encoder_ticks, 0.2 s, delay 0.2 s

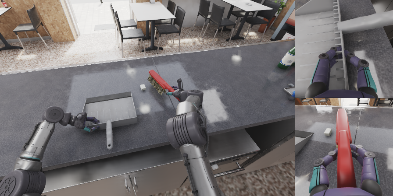R joints 127 -10 -39 81 117 -51 -15, 536 -235 79, 85 26 -45, 30 -96 1, 16, tips 0 -12 95, 8 14 96, -8 14 96. L joints 83 38 114 63 -59 -84 14, 429 123 34, -2 -76 -65, -98 15 -14, 0, tips 0 4 95, 8 -6 97, -8 -3 96. Torso joints 411. Camera 59 -17 570, 66 -15 -73, -21 -98 0
3491,1929,1601,2972,3384,1463,1880,16,0,-12,95,8,14,96,-8,14,96,2988,2479,3344,2770,1379,1090,2204,0,0,4,95,8,-6,97,-8,-3,96,411

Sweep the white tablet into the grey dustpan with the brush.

3458,1924,1615,2916,3386,1492,1902,1,0,18,73,8,-13,80,-8,-12,82,3027,2376,3321,2574,1407,906,2002,0,0,-24,70,8,23,74,-8,19,81,411
